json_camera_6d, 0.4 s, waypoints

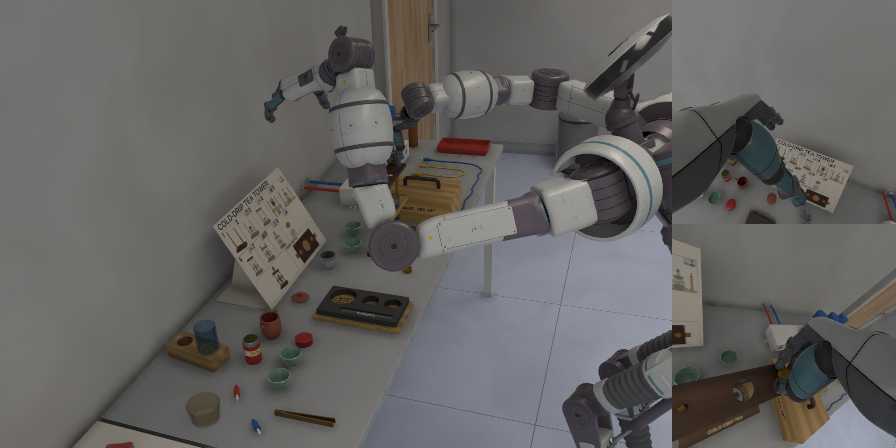R 190 -210 2303, 9 88 46, -44 -38 81, 16, tips 23 39 153, 34 73 154, 8 78 154. L -96 -297 1822, -6 40 92, 98 -17 14, 119, tips 21 14 152, 30 -130 154, 6 -130 154. Base. Camera 1189, -8 -88 -47
{"right": {"position": [0.190, -0.210, 2.303], "rotation": [-0.895, 0.274, -0.351, -0.437, -0.383, 0.814], "gripper": 0.016, "thumb": [0.023, 0.039, 0.153], "index": [0.034, 0.073, 0.154], "middle": [0.008, 0.078, 0.154]}, "left": {"position": [-0.096, -0.297, 1.822], "rotation": [-0.209, -0.903, 0.375, 0.976, -0.168, 0.140], "gripper": 0.119, "thumb": [0.021, 0.014, 0.152], "index": [0.030, -0.130, 0.154], "middle": [0.006, -0.130, 0.154]}, "base": [0.000, 0.000, 0.000]}

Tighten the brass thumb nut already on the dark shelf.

{"right": {"position": [0.191, -0.212, 2.305], "rotation": [-0.978, -0.007, 0.208, 0.187, -0.469, 0.863], "gripper": 0.002, "thumb": [0.022, 0.061, 0.145], "index": [0.032, 0.063, 0.150], "middle": [0.008, 0.068, 0.149]}, "left": {"position": [-0.095, -0.297, 1.822], "rotation": [-0.209, -0.903, 0.375, 0.976, -0.167, 0.141], "gripper": 0.119, "thumb": [0.021, 0.013, 0.152], "index": [0.030, -0.130, 0.154], "middle": [0.006, -0.130, 0.154]}, "base": [0.000, 0.000, 0.000]}
